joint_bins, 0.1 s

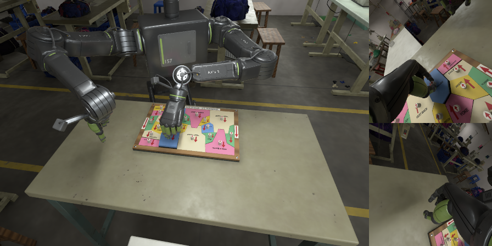R joints 120 47 -130 91 -64 112 9, 399 -361 101, -2 -1 -100, -91 -42 2, 15, tips 15 26 124, 15 68 125, 6 44 74, -10 40 66, -22 39 60. L joints 87 9 -92 109 50 -72 70, 410 -121 43, 3 -2 -100, -81 59 -4, 1, tips 15 -35 124, 16 -57 126, 6 -44 64, -10 -41 58, -22 -41 52. Torso joints 305. Base. Camera 950 -190 608, -71 17 -69, 26 96 -3

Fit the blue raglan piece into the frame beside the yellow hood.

128 128 128 128 128 128 128 39 128 128 128 128 128 128 128 128 128 128 128 128 128 128 128 127 128 127 128 127 129 128 1 128 128 128 128 128 128 128 128 128 128 128 128 128 128 128 128 128 128 128
